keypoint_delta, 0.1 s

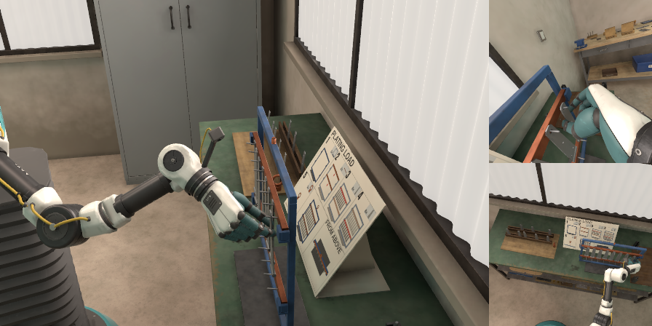R 30 587 782, 82 57 7, 10 -1 -100, 8, tips 15 31 124, 15 64 125, 7 44 67, -10 42 59, -22 41 54. Base. Camera 1681, -2 49 87, 100 3 0

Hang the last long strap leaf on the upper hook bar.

R509503501502500491500500507t501505499i501495499m500500500r500500500l500500500 B500500500
